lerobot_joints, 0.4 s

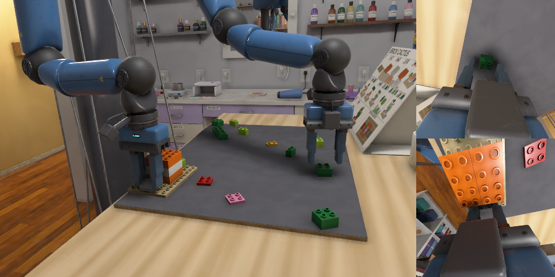R joints -8 -14 106 1 -93 -102, 333 -176 37, 0 1 -100, 94 34 0, 30. L joints -9 31 51 0 -83 -45, 589 129 51, 0 0 -100, -82 -58 0, 49. Torso joints 832. Base. Camera 867 -552 321, -66 70 -29, 74 67 -5
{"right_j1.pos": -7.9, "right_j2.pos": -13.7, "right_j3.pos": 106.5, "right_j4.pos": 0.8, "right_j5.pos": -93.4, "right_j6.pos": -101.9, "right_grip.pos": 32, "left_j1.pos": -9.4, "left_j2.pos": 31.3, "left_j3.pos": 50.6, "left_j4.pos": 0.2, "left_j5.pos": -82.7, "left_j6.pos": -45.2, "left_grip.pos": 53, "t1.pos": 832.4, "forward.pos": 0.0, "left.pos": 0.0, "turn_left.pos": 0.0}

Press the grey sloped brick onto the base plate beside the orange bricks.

{"right_j1.pos": -7.8, "right_j2.pos": -13.5, "right_j3.pos": 105.0, "right_j4.pos": 0.8, "right_j5.pos": -92.1, "right_j6.pos": -102.0, "right_grip.pos": 0, "left_j1.pos": -9.4, "left_j2.pos": 31.5, "left_j3.pos": 50.1, "left_j4.pos": 0.2, "left_j5.pos": -82.4, "left_j6.pos": -45.2, "left_grip.pos": 53, "t1.pos": 832.2, "forward.pos": 0.0, "left.pos": 0.2, "turn_left.pos": 0.0}
